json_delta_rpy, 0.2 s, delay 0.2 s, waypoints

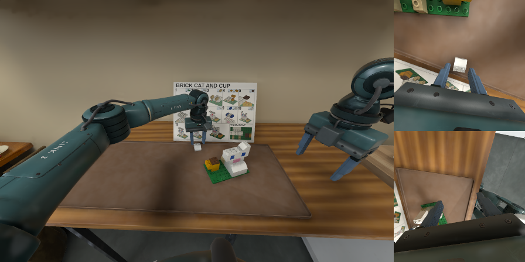R 399 -262 178, 0 -1 -100, -88 -47 0, 80. L 590 83 49, 0 0 -100, -31 95 0, 43. Base. Camera 116 14 441, 81 13 -57, 16 -99 0

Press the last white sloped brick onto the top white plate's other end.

{"right": {"position": {"x": 0.6, "y": -0.5, "z": 0.3}, "rotation": {"roll": 0.6, "pitch": 0.1, "yaw": 0.1}}, "left": {"position": {"x": 0.0, "y": 0.0, "z": -28.0}, "rotation": {"roll": 0.5, "pitch": 0.1, "yaw": 1.2}}, "base": {"forward": -0.6, "left": -0.3, "turn_left": 0.0}}
